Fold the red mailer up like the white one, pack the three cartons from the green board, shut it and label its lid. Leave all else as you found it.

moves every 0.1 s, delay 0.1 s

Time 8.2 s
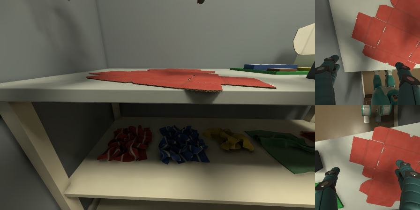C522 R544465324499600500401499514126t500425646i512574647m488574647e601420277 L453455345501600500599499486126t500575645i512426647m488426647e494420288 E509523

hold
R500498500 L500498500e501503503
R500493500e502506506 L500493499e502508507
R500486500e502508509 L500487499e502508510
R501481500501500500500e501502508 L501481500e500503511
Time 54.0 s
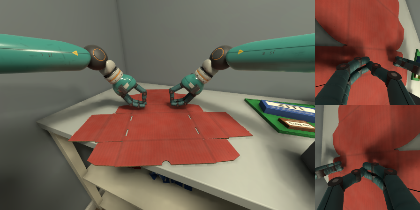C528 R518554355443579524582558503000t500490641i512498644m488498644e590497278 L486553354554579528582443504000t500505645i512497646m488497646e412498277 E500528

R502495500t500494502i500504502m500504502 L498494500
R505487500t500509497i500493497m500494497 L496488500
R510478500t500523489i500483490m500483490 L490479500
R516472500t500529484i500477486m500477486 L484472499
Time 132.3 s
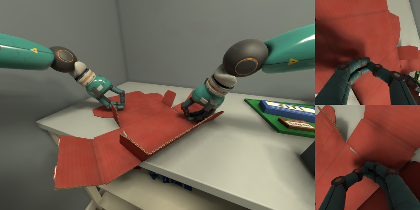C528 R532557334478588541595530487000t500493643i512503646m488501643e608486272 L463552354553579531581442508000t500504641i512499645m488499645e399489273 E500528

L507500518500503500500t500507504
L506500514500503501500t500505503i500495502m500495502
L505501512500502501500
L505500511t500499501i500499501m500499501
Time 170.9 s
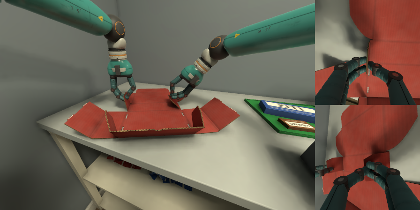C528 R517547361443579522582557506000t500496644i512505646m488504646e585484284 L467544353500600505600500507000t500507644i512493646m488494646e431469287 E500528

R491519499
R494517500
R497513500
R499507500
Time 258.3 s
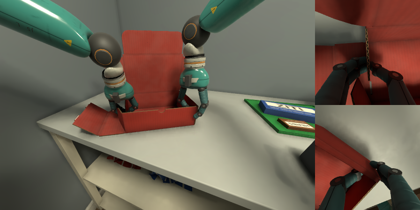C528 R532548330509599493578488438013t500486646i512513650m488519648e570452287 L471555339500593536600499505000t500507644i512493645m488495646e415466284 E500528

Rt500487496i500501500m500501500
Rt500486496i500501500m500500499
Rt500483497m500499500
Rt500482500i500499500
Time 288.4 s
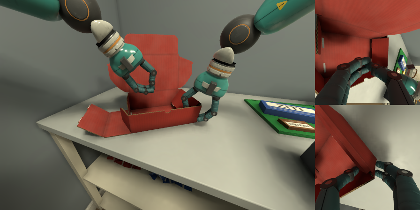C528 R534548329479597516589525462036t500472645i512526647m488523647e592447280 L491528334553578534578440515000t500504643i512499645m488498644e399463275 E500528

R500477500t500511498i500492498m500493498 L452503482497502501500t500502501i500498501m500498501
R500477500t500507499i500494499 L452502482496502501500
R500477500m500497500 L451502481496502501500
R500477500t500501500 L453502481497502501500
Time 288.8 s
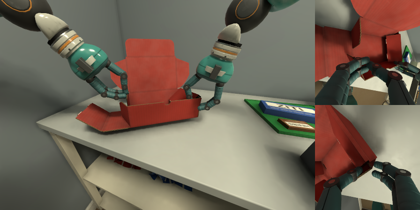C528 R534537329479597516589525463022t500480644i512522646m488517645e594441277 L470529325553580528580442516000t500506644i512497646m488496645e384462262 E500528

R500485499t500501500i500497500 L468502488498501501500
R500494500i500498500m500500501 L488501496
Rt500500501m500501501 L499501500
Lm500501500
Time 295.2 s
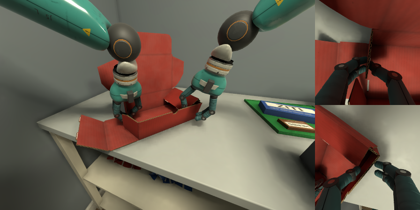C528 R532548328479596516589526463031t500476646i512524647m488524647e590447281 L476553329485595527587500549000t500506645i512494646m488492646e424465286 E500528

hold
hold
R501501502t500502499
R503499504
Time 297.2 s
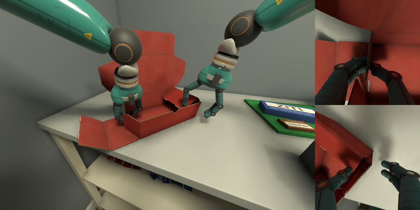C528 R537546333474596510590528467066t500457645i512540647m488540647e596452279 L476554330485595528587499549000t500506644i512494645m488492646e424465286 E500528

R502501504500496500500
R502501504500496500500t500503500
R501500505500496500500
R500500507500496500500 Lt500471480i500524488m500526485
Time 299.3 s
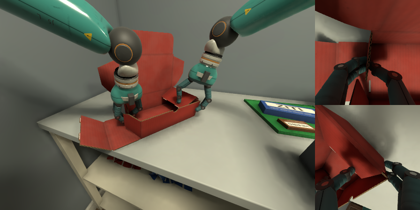C528 R531546341470595506594530482057t500466645i512545646m488536646e590460283 L476554330485595528587499549000t500506644i512493645m488492646e424465286 E500528

R506496501503500513500t500504500i500491500m500495500
R506496502503500513500
R506496502502500512500t500501500i500494500
R505496503502500511500t500490501i500499500m500508501
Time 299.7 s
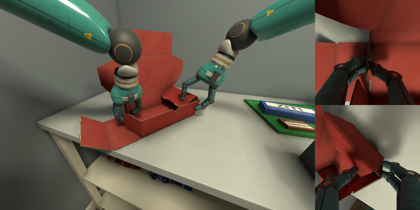C528 R534544341453588509586548483049t500470645i512540647m488531646e600464279 L476554330485595528587499549000t500506644i512493645m488492646e424465286 E500528

R501498504
R499500503m500508500
Rt500496500
Ri500498500 L500501501500500500500
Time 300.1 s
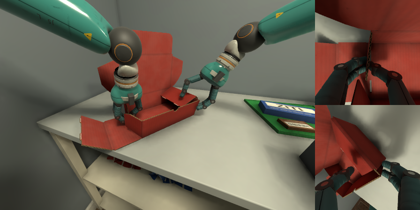C528 R534543342448585511583553484063t500460646i512541647m488539647e602466278 L476554330485595528587499549000t500506644i512493645m488492646e424465286 E500528

Lt500471481i500524489m500527483
Ri500497500 L500502500
hold
hold
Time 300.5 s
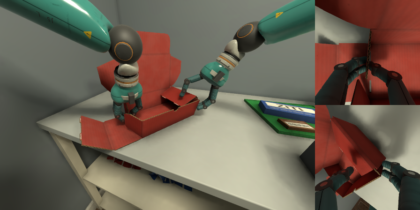C528 R534543342449585510584553484065t500459646i512541647m488540646e602466278 L476553330484594529587499550000t500506644i512493646m488492646e424464286 E500528

R498501503i500497500
R496501506i500496500
R496501505500500501500
hold
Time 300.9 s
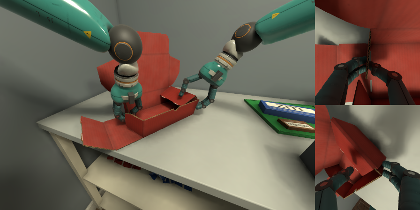C528 R533543344449585511584553484065t500459646i512542647m488540646e601466278 L476553330484594529587499550000t500506644i512493646m488492646e424464286 E500528

Ri500494500
hold
L500505499
R501502501499499498500i500493499 L500507499
R503503502499498496500 L500510499
R504503503499497495500 L500511500
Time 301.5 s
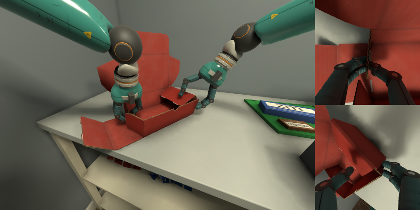C528 R533543344450586510584551484064t500459646i512540646m488540646e599466279 L476553330484594529587499550000t500506644i512493646m488492646e424465286 E500528

R504503503499497495500i500496500 L499512500
R500502505499499495500
R497502507499501495500i500502501 L498512500t500470480i500526486m500524487
R494502507499501496500i500504501
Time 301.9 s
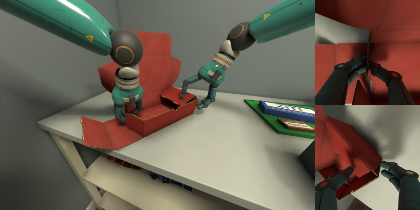C528 R534544346456589507588545486062t500459646i512536646m488540646e595466281 L476554330484594530587499550000t500506644i512493646m488492646e424465286 E500528

R494502507i500504500
R494502507500500498500
R494500506
R495500504m500498500
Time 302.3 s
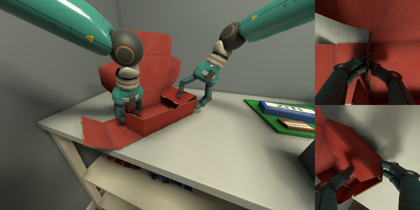C528 R532545348460591507590541485064t500459646i512540646m488542646e591466283 L476554330484594530587499550000t500506644i512493646m488492646e425466286 E500528

hold
hold
Rm500496501
R499501502499500499500
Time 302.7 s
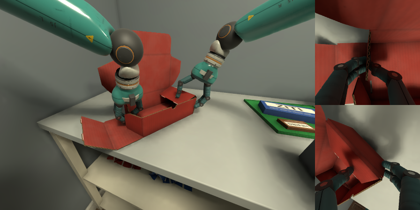C528 R531545348460591507590541485065t500459646i512541646m488542646e590466283 L476554330484594530587499550000t500506644i512493646m488492646e424465286 E500528

R497503503498500494500
R495505503498500488500m500495500
R495506503498500485500
R495507503497500485500
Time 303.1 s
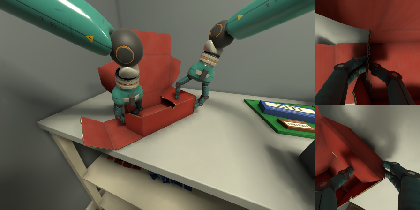C528 R531546348474596505595527484065t500459646i512541646m488541647e582464286 L476554330484594530587499550000t500506644i512493646m488492646e425466286 E500528

R495508503497500485500
R495508503497500485500
R497505503499500490500
hold
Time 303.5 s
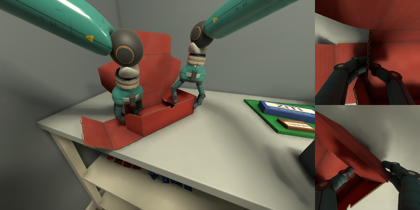C528 R530548349493600501598508483065t500459646i512541646m488541647e571464288 L476554330484594530587499550000t500506644i512493646m488492646e425465286 E500528

hold
Rt500511500m500496499
hold
hold
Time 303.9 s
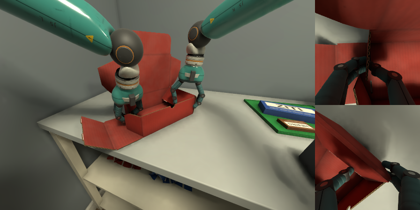C528 R530548349493600502598507483059t500465646i512541646m488540646e570464288 L476554330484594530587499550000t500506644i512493646m488492646e425465286 E500528

Rt500502501
Rt500499501m501496500
Rt500498501m501496500
Rm502497500
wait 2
Rt500503500i500492501m500492501
Rt500505500i500494501
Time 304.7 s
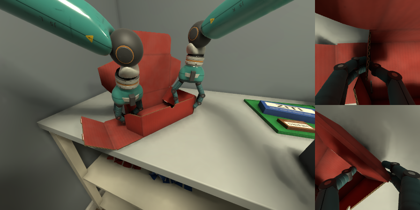C528 R530548349493600502598507483058t500465647i512541646m488540646e570464288 L476554330484594530587499550000t500506644i512493646m488492646e424465286 E500528

Rt500506500i500494502
Ri500494502m500494500
Rt500503500i500494501m501495500
Rt500501500i500492500m501495499
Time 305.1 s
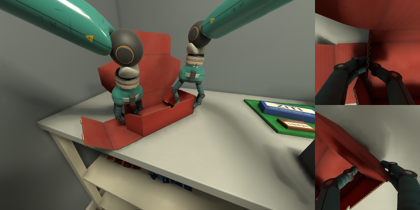C528 R530548349493600502598507483051t500470647i512537649m488538647e570464288 L476554330484594530587499550000t500506644i512493646m488492646e424465286 E500528

Rt500499500i500493500m501495500
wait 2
R499502501
R501502501
R502503500
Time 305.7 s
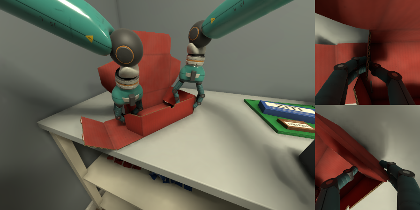C528 R530548349493600502598507483051t500468647i512535649m488537648e571464288 L476554330484594530587499550000t500506644i512493646m488492646e424465286 E500528

R504503500
R505503500m500497500
R505503500i500498500m500497500
Ri499499500m500497500
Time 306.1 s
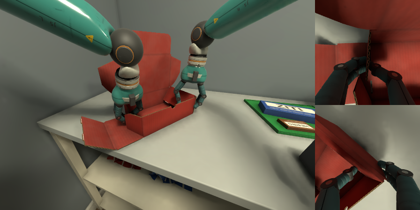C528 R532549348493600502598507483048t500468647i512531649m488534648e573463288 L476554330484594530587499550000t500506644i512493646m488492646e425465286 E500528

Ri500496500m500497500
R501501502
Ri500497500m501497501
hold
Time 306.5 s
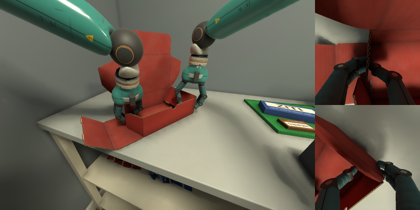C528 R533549348493600502598507483046t500467647i512529649m488532648e573463288 L476554330484594530587499550000t500506644i512493646m488492646e424465286 E500528

hold
R501503502i500497500m500497500
R503504501i500496500m500496500
R504505501i500496500m500495500
R505505501
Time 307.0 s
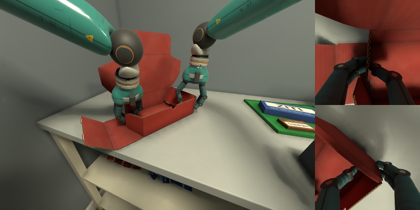C528 R534549348493600502598507483043t500467647i512526649m488529649e574464288 L476554330484594530587499550000t500506644i512493646m488492646e425465286 E500528

R505506501
R504505501m500495500
hold
R501502501
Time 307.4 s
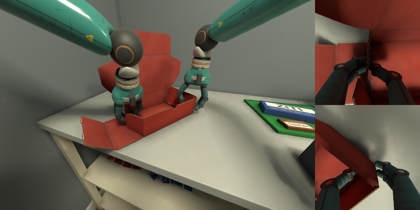C528 R535551348493600502598507483040t500467647i512524649m488524649e575464288 L476554330484594530587499550000t500506644i512493646m488492646e425465286 E500528

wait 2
Rt500502498i500492498m500493498
Ri500477492m500481496
Rt500520498i500477492m500481495
Rt500522499i500478490m500480494
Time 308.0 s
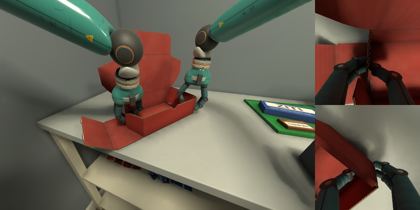C528 R536551348493600502598507483035t500467646i512517647m488521648e575464288 L476554330484594530587499550000t500506644i512493646m488492646e425465286 E500528

Ri500479489m500479492
Ri500479488m500479490
Ri500480488m500480490
R493501500499500501500i500480487m500480489
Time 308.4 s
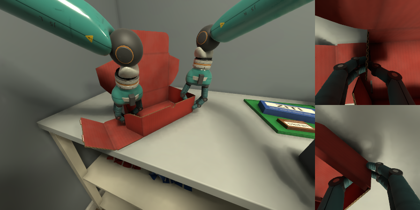C528 R537551348494600502598506483005t500484647i512504642m488507645e575464287 L476554330484594530587499550000t500505644i512492646m488492646e424465286 E500528

R492501500i500481487m500481490
hold
hold
R493501500 L499510498t500484491i500515494m500513494
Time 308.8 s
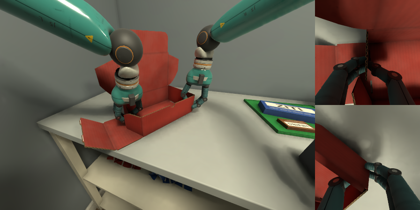C528 R537551348494600501598506483003t500482647i512502641m488503644e575465287 L476554330484594530587499550000t500505644i512492646m488492646e424465286 E500528

R494502499 L499509498t500501500i500501500m500501500
R495503499 L499508499t500501500i500499500m500499500
R497503499m500504502 L499507499t500502500i500498500m500497500
R500502499t500510497i500488491m500508503 L500502499t500503500i500497500m500496500
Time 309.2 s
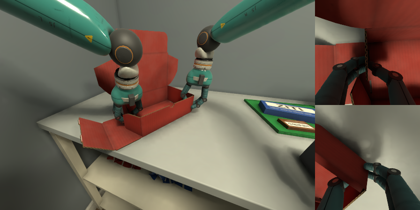C528 R537552348493600501598507483003t500480648i512499639m488500643e576465287 L476555330484594529587499550000t500508645i512490647m488492646e424466286 E500528

R502502499i500489492m500511504 L500499499t500509500i500493500m500490501
R503503499m500509503 L500495500t500514501i500488500m500486501
R503504499i500490493m500501500 L500490500i500491500m500491501
Ri500491493m500496498 L500483500t500507501i500495500m500495500
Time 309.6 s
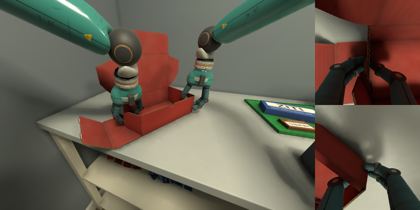C528 R538552347493600501598507483008t500480648i512500640m488511647e577465287 L476553330485595529587499550019t500518645i512482647m488481647e423464286 E500528

L500477500
L500475500
L501475500
L500474500
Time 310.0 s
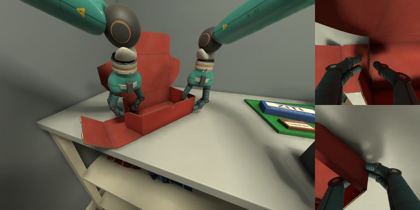C528 R538552347493600501598507483005t500481647i512501640m488506645e577465287 L476544330485595529587499549026t500522646i512479647m488479646e422459285 E500528

L500476500
L500486500
L500496500
hold
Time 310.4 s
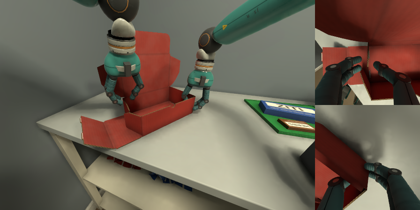C528 R538553347493600501598507483005t500482647i512501640m488506644e577465287 L476534330485595529587499549026t500522646i512479647m488479646e421454284 E500528

R500502500
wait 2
L499502500
hold
L499502500
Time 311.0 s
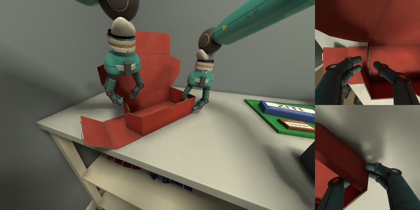C528 R538553347493600501598507483005t500482647i512501639m488506644e577465287 L475534330484595529587499549026t500522646i512479647m488479646e421454284 E500528

hold
hold
hold
R500501493500504500500 L496499497500503493500t500495500i500505500m500505500
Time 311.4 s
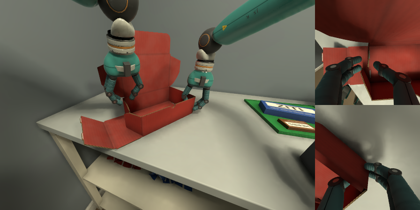C528 R538553347493600501598507483005t500482647i512501639m488506644e577465287 L475534330485595528587499549026t500522646i512479647m488479646e421454284 E500528

R499501487500509500500 L493497494501507487500
R499501484500510500500 L490496493501509484500t500494500i500505500
R499501485500510500500e506487498 L490497493501508484500t500494500i500505500m500505500
R501501486500510500500 L491497493501508484500t500495500i500505500m500505500
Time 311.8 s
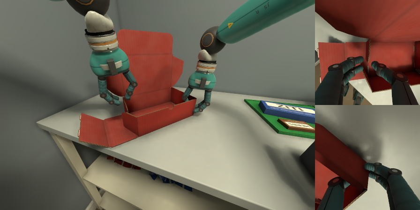C528 R538553342493600503595507470005t500482647i512501639m488506644e581460286 L472533327508595531590480539015t500516646i512484647m488484646e404455277 E500528

R500501486499510500500 L491497493501509484500t500495500i500505500e465503478
R500501485499510500500 L491496494501509484500t500494500i500505500m500505500
R500501485500510500500 L491497494501508484500t500495500i500505500m500505500
R500501485500510500500 L491498493501508484500t500494500i500505500m500505500
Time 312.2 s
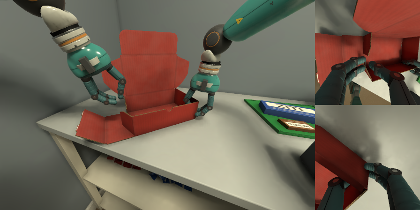C528 R538553335493600504589507456005t500482647i512501639m488506644e583455284 L469531324534589529587458527003t500510646i512490647m488489647e390457267 E500528

R500501486499510500500 L491497494501508485500i500506500m500505500
R500502489499508500500 L493498496501506489500m500505500
R500503493500505500500 L495500498501504492500t500496498i500504499m500503499
R501505496m500498500 L498502499t500485492i500511494m500511495
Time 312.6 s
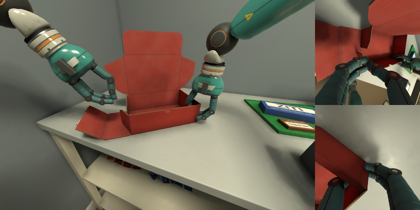C528 R538553331494600504584508446005t500481647i512501639m488506644e585452284 L466530322552581527580443518000t500506646i512495647m488494647e382461260 E500528

R501507498 Lt500478487i500517491m500516491
Lt500473482i500522487m500521488
Ri500491495 L500501501t500481488i500516492m500515492
L500501501t500488493i500510495m500509496
